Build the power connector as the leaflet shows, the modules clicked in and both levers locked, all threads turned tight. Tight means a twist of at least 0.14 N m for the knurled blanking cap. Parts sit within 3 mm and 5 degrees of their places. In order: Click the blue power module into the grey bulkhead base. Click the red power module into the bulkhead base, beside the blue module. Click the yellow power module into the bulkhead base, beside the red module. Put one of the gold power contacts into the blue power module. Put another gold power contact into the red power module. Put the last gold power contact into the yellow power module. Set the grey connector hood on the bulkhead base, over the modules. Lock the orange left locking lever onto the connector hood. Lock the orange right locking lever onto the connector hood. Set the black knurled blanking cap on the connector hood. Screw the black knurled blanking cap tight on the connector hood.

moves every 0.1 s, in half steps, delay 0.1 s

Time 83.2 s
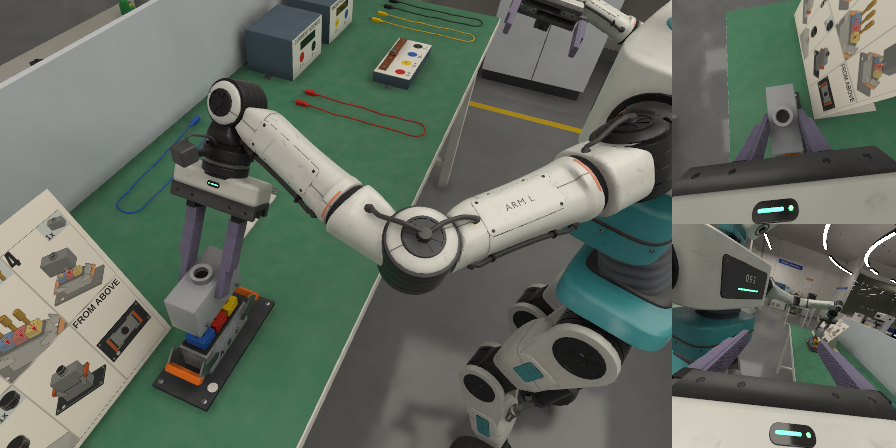C546 R610612493460507409409486539128e703633528 L458650362479586453408500540050e528608346

L500504500
hold
hold
L501500502
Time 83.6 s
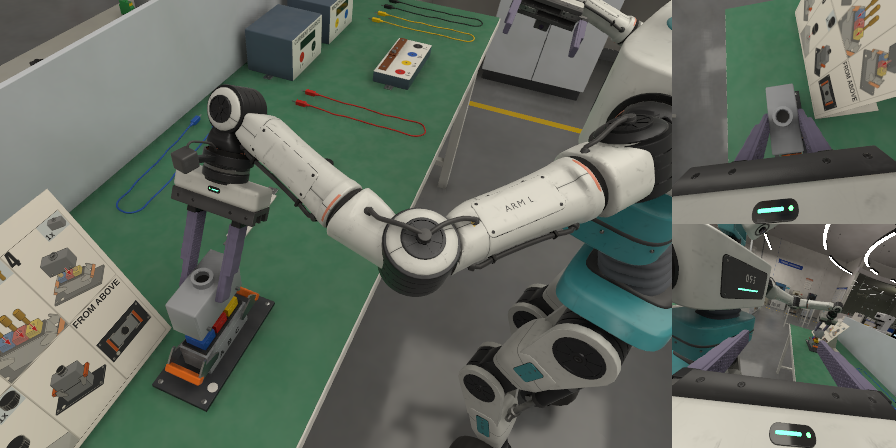C546 R610612493460507409409486539128e703633528 L458652362479586453409500541050e528608346

L501510502
L501520502
L501528502
L501532502
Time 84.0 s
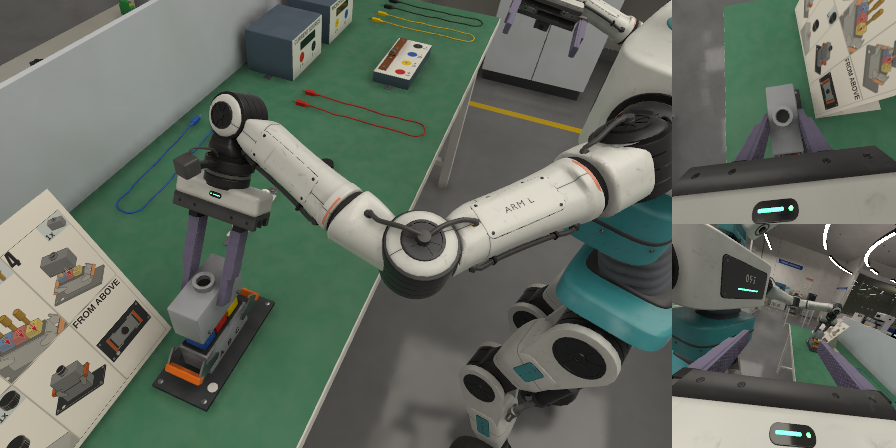C546 R610612493460507409409486539128e703633528 L458656363479586453409500541050e528609345

L500532500
L500526500
L500522500
L500518500
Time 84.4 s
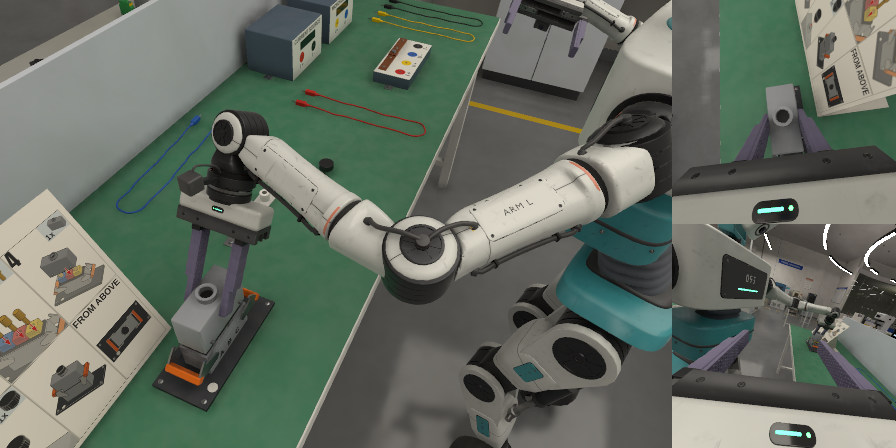C546 R610612493460507409409486539128e703633528 L458662362479586453409500541050e529611345

L501514502
L501512502
hold
hold
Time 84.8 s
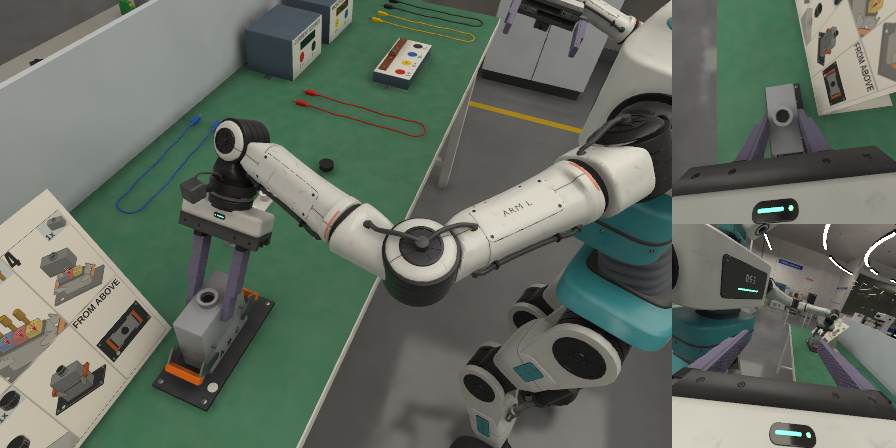C546 R611612493460507409409486539128e703633528 L458664363479586453409500541050e529612345

L500500500500500500500
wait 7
L500498500500500500530
L500500500
hold
hold
hold
hold
